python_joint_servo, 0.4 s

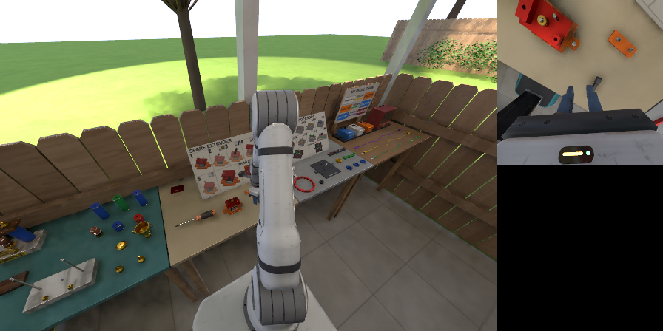R joints 25 32 123 1 26 115, 455 -182 77, -1 1 -100, 64 -77 -1, 24. Torso joints 507. Base. Camera -2 110 768, 67 -36 -65, -47 -88 0
arm.servo_j([0.435, 0.555, 2.140, 0.013, 0.458, 2.003])
arm.gripper.move(0.024)
torso.move(0.507)
base.move(0.000, 0.000, 0.000)

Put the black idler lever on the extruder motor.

arm.servo_j([0.553, 0.610, 2.142, -0.004, 0.401, 2.366])
